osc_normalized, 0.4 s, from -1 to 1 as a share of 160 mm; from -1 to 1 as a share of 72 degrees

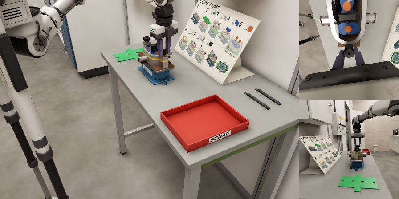R 676 -262 153, 0 0 -100, 99 -16 0, 30. Camera -76 -941 633, 56 58 -58, 70 -71 -3

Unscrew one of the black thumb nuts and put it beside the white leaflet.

[0.000, 0.000, 0.000, 0.000, 0.000, 0.000, 0.28]
